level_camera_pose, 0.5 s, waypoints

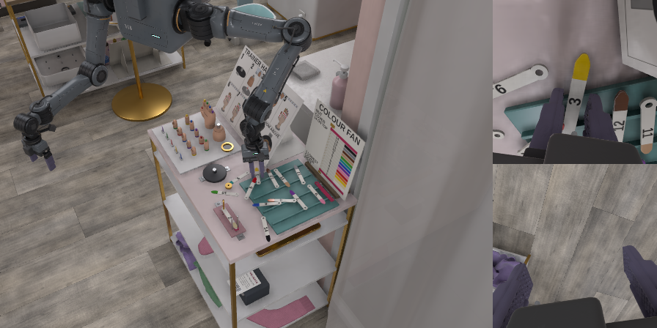R -838 1400 1386, 0 100 0, -86 0 51, 94. L 39 1295 1222, 10 98 -18, 99 -8 8, 24. Base. Camera 2097, 0 71 70, 100 0 0
R290850597500600500414500551094 L510824556510598482599492508024 B500500500

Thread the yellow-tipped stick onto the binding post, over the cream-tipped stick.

L510824555510598482599492508000 B500500501
